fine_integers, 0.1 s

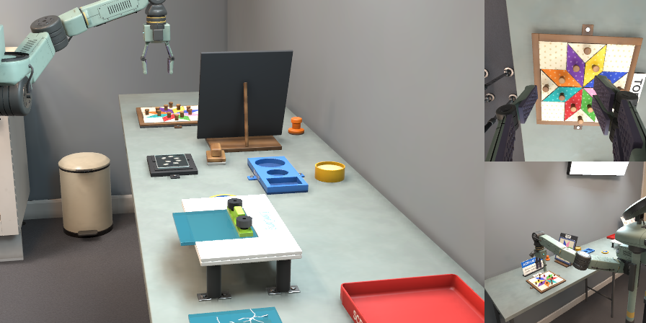R 677 395 156, 0 0 -100, 100 -1 0, 69. Base. Camera 391 -1992 589, 22 93 -30, 97 -23 1
67746,39470,15619,22307,22118,54,6884,0,0,0

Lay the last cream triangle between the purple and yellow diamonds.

67746,39470,15519,22307,22118,54,10877,2,-17,0
